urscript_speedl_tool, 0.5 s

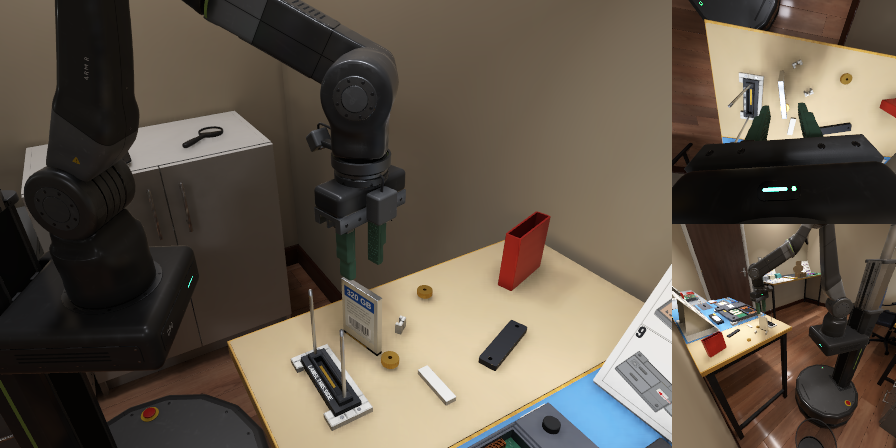R 20 362 520, 0 100 0, 75 0 66, 40. Base. Camera 504, -2 51 86, 100 4 0

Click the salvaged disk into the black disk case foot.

speedl(in_tool([0.001, -0.005, 0.043, 0.00, 0.00, 0.00]), a=5)
rq_move(163)
set_base([0.000, 0.000, 0.000])
